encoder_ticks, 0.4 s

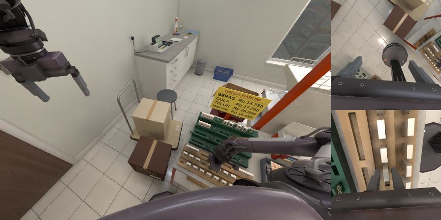R joints 42 76 -97 106 -38 -24 60, 264 -356 56, 0 0 -100, -76 65 0, 26. L joints 156 27 -139 94 -81 54 135, 475 227 596, 0 0 -100, 0 -100 0, 110. Torso joints 898. Base. Head -14 48. Camera 132 -20 827, 65 -16 -74, -24 -97 0
2521,2912,940,3259,1618,1779,2735,26,3823,2359,462,3120,1130,2660,3588,110,898,0,0,2048,1892,2593

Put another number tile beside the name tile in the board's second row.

2522,2912,940,3259,1617,1779,2735,0,3823,2359,462,3120,1130,2660,3588,110,898,0,0,2048,1893,2593
